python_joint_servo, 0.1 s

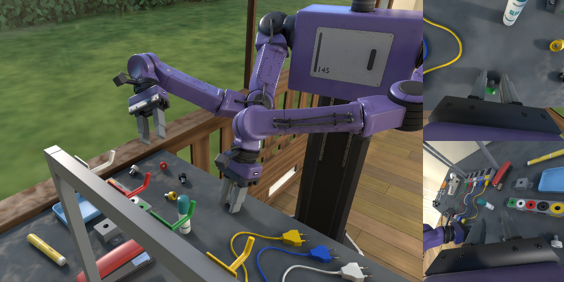R joints 50 -14 -127 99 -56 157 -110, 589 -351 163, 60 56 -57, 32 -82 -46, 36. L joints 77 -10 87 56 42 83 25, 563 -147 17, 29 -11 -95, -35 -94 0, 30. Torso joints 783. Camera 1092 118 548, -74 -44 -51, -51 86 -1
right.servo_j([0.865, -0.236, -2.216, 1.721, -0.986, 2.741, -1.913])
right.gripper.move(0.036)
left.servo_j([1.347, -0.172, 1.521, 0.972, 0.732, 1.451, 0.440])
left.gripper.move(0.030)
torso.move(0.783)

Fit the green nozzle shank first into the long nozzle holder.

left.servo_j([1.345, -0.174, 1.521, 0.965, 0.733, 1.448, 0.439])
